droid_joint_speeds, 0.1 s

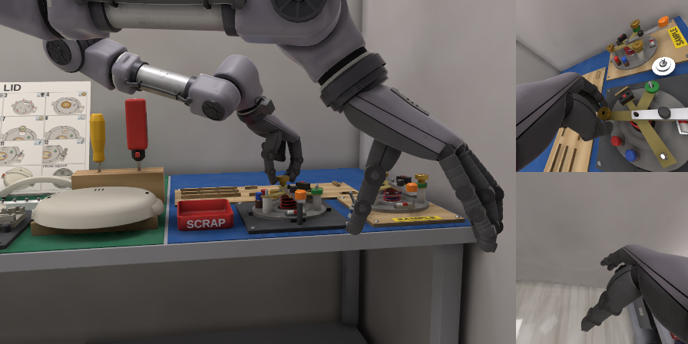R joints 28 -15 58 161 50 -170, 622 -9 113, 0 0 -100, 100 0 0, 96, tips 15 -12 123, 26 105 124, 5 106 125, -16 106 122, -40 102 103. L joints -16 24 91 -12 -59 72, 350 504 60, -1 0 -100, -54 -84 1, 28, tips 15 -25 124, 22 -68 125, 5 -68 125, -11 -41 63, -27 -37 58. Torso joints 756. Base. Camera 627 -523 253, -30 94 -17, 95 30 -1

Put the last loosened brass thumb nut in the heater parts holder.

[0.00, 0.00, 0.00, 0.00, 0.00, 0.00, 0.00, 0.000, 0.000, 0.000, 0.000, 0.000, 0.000, 0.000, 0.000, 0.000, 0.000, 0.000, 0.000, 0.000, 0.000, 0.000, -0.30, 0.55, 0.07, 1.39, 1.12, -2.11, 0.71, 0.000, 0.000, 0.000, 0.000, 0.000, 0.000, 0.000, 0.000, 0.000, 0.000, 0.000, 0.000, 0.000, 0.000, 0.000, 0.000, 0.000, 0.000, 0.00]
